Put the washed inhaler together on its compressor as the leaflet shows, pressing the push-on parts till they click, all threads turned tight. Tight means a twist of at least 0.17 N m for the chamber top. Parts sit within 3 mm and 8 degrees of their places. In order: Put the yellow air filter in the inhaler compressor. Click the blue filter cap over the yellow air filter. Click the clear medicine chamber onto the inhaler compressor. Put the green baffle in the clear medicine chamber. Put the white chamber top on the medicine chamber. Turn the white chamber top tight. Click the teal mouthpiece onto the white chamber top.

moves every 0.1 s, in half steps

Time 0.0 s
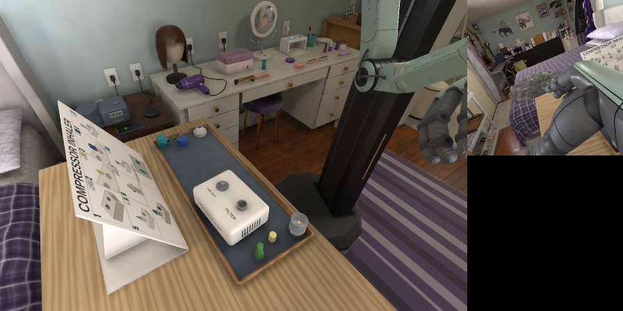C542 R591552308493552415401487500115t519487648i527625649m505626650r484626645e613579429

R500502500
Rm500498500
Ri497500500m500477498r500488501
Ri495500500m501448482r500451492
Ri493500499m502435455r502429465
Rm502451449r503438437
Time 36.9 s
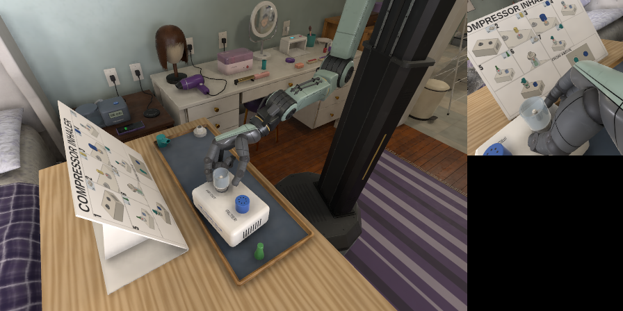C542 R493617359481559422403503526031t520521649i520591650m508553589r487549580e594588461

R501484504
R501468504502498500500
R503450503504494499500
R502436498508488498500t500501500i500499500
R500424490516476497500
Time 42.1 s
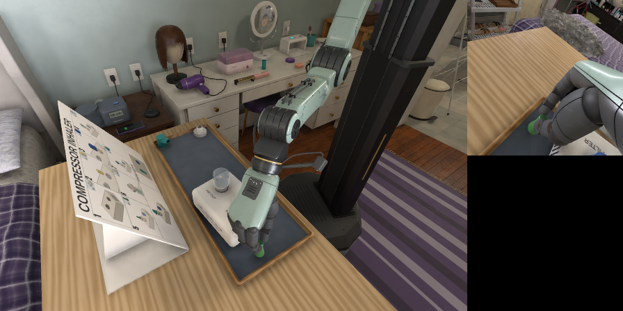C542 R515624318513598488436499423000t519544648i522571649m508552583r487548574e572569422

R493434514502512500500m500500496r500501497
R486420521500522500500
R483412532500530500500m500500496r500501497
R475406544502534500500
R467418556502536500500
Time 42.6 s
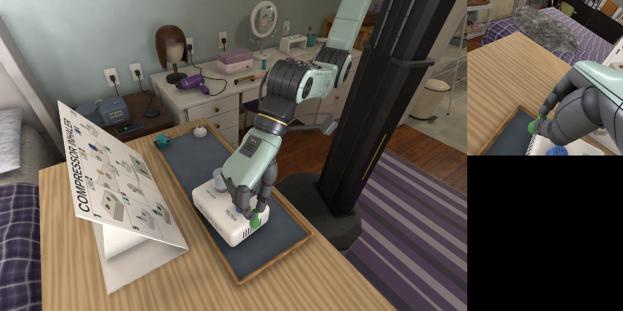C542 R511601325510598485421499439000t519544648i522571650m508552578r487550570e573570424

R458440571502536500500t503516494m500501498r500501498
R454468580502532498500
R453490578502530498500
R458504571502526500500m500501500r500501499
R462510561502522502500
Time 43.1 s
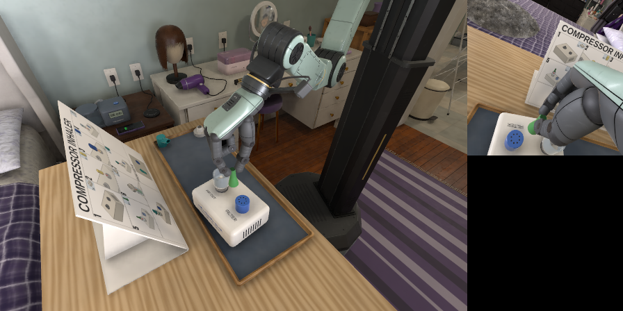C542 R500592343507598483407500463000t520544648i522571650m508553576r487551568e572573431

R470512552502516500500
R474512542502510500500
R481510533
R487508523
R493506514
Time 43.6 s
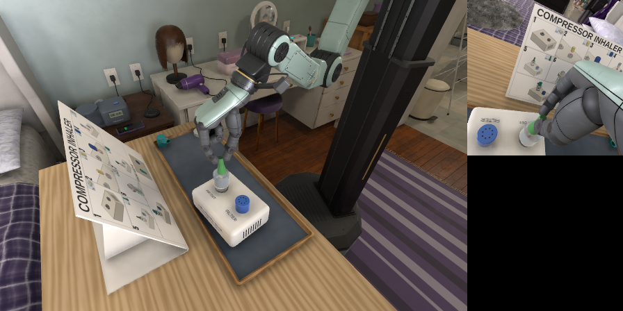C542 R493594356505598483404500473000t520544648i522571650m508554576r487551567e571575436

hold
hold
hold
R500512500
R500522500
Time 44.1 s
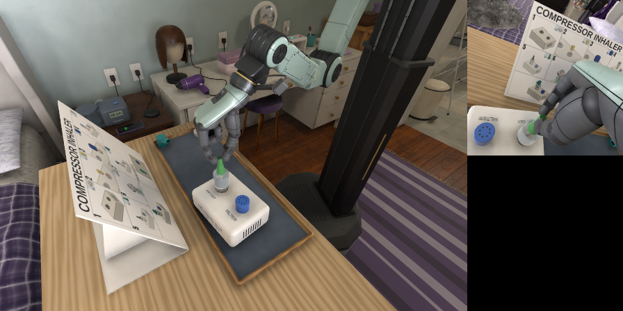C542 R492596356505598483404500473000t520544648i522571650m508554576r487551567e571576436

R500524500
R500516500
R500510500
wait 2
R500502502
hold
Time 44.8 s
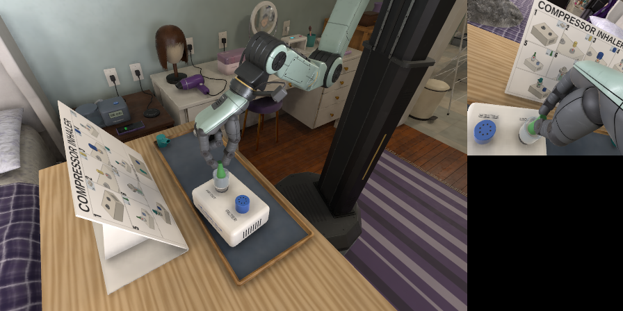C542 R492599356505598483404500473000t520544648i522571650m508554576r487551567e572576437

R500506500
R500510500
R500512500
R500512500
R500512500
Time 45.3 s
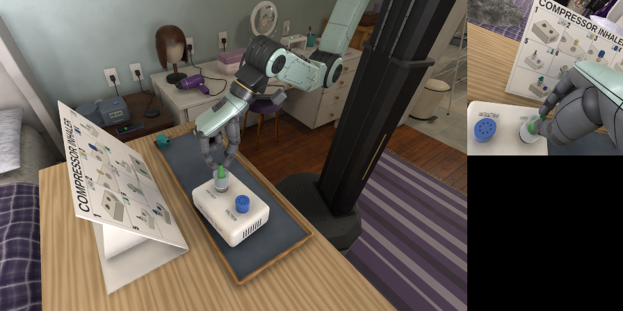C542 R492601356505598483404500473000t520544648i522571650m508554576r487551567e573577437

R500512500
R500510500
R500510500
R500512500
R500512500
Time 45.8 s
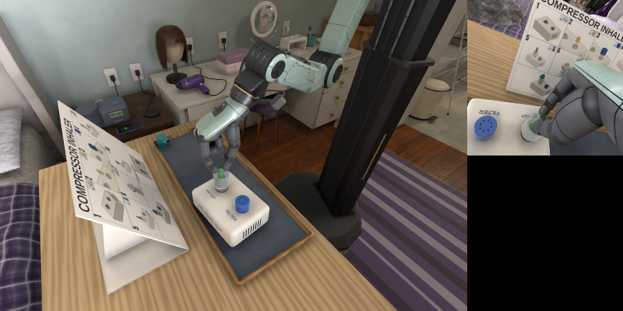C542 R492603356505598483404500473000t520544648i522571650m508554576r487551567e573577438

R500512500
R500510500
R500508500t504516495
hold
hold
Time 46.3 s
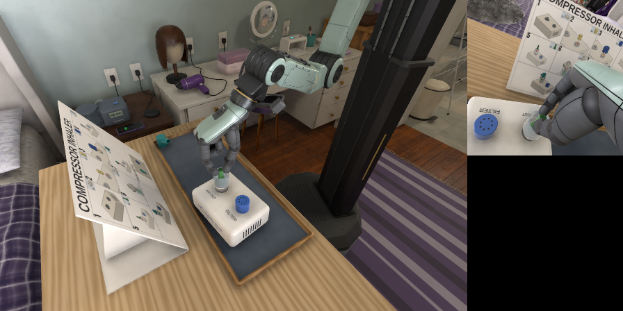C542 R492605356505598483404500473000t521544648i522571650m508554576r487551567e574577438

hold
Rt501508497i501492497
Rt499500500i500499500
Rt500499500i500501500
hold
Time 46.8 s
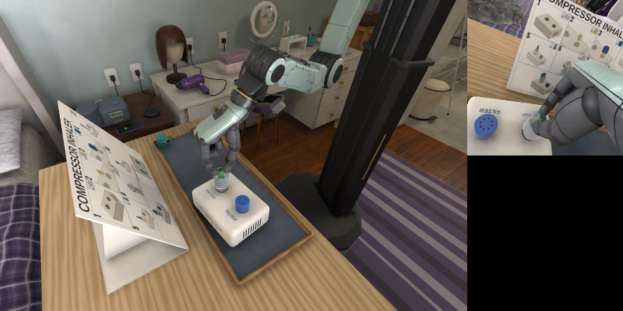C542 R492605356505598483404500473001t521543648i522572650m508554576r487551567e574578438

Rt500500499i500501500
Rt500499500i500501500
Rt500495500i499505500m500500501r500500501
Rt500491500i499507500m500501504r500498506
Rt499493500i499505500m500499508r500497508
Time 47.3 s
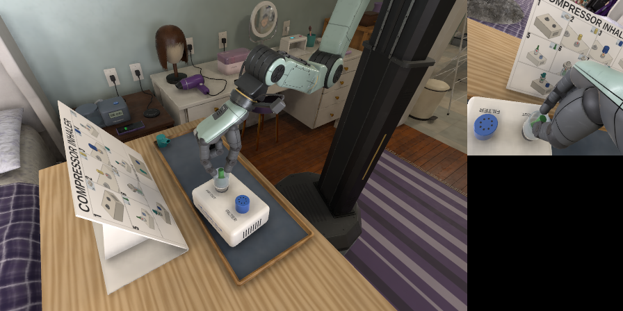C542 R492605356505598483404500473008t521538648i521577650m508554577r487551569e574578438

Rm500499505r500497508
Rm500498508r500499507
Ri500499500
Rm499500506
Rr500500501
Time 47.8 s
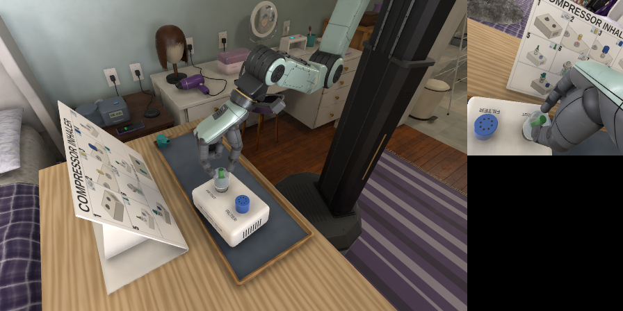C542 R492605356505598483404500473013t520534648i521579650m508552588r487548579e574578438

Rr500500501
R500498500m500500501
R500484500e498480498
R500468500e498462498
R500456500e497454497
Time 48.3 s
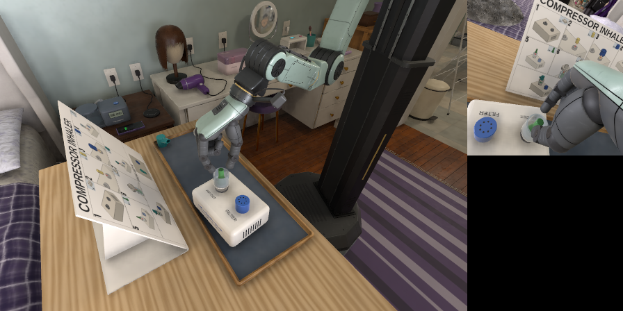C542 R492602356505598483404500473013t520534648i521579650m508552589r487548580e573574438

R500454502e497456497
R500454500e497456497
R500464500e498458498
R500478500e500464500
hold
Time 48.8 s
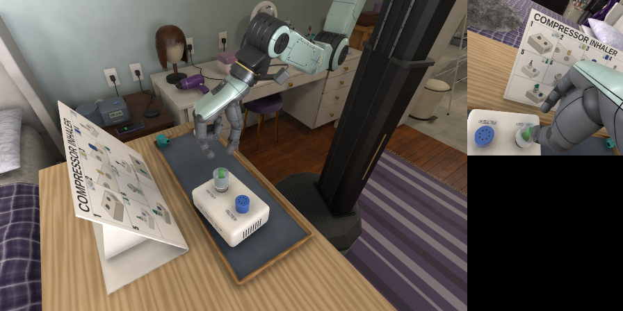C542 R493590356505598483404500473013t520534648i521579650m508552589r487548580e574562438

hold
hold
hold
hold
Rt500499501i500502501
Rt499490502i500512502m500502508
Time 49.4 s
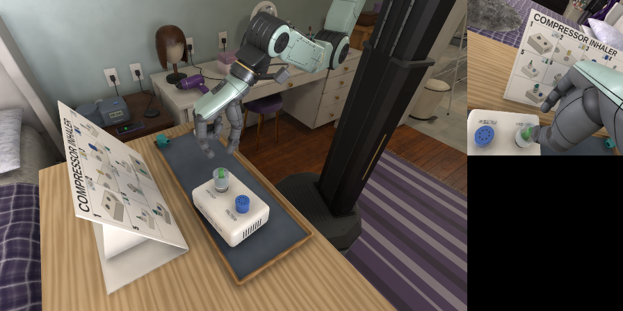C542 R493590356505598483404500473014t520533649i521580651m508552590r487548580e574562438

Rt499475503i502524503m498513537
Rt500463500i505535500m497547556
Rt501464497i508531498m500563548
Rt501476496i507522496m502558524
Ri505511498m503534505
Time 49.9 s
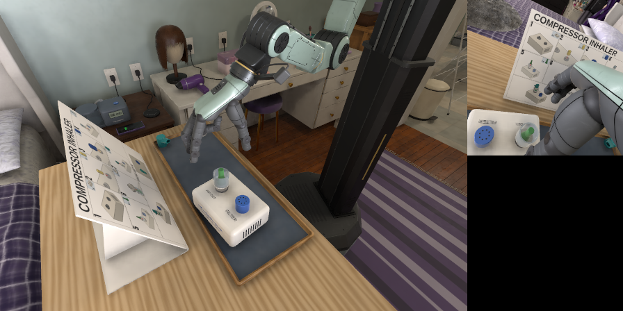C542 R493590356505598483404500473110t520490648i529622650m507616650r487548580e574562438

Rm502515500
hold
Rt500499500i501501500m500502500
hold
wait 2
R497508513t500506502i500498501m500498500
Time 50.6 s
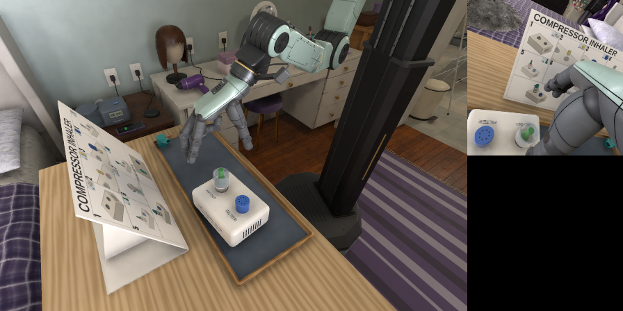C542 R493590356505598483404500473115t520487647i531626649m508626650r487548580e574562438

R491514526500498500500t500510501i500495501m500495500
R487520542502494500500t500512501i500492501m500492500
R483526555502488502500t500512500i500491500m500490500
R479532572502480502500t500510500i500490500m500489500
R478538585504476501500t499510500i500490500m500489500
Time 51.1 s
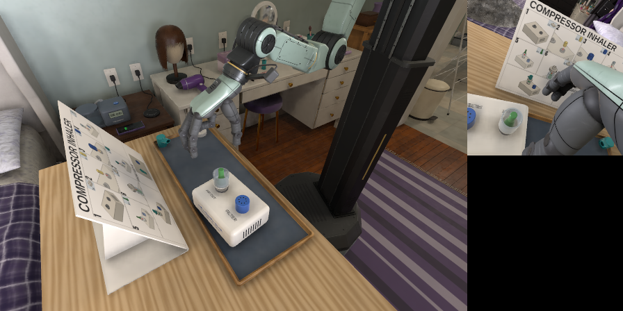C542 R489595367505599485406500466096t520501649i531615650m508616650r487548580e575565447

R473542594507472503500t499511500i500489500m500489500
R471546601507470505500t500511500i500489500m500489500
R471548602505470503500t500504500i500490500m500489500
R471546602505470503500t500502500i500496500m500495500
R471546602507470505500t500502500i500496500m500495500
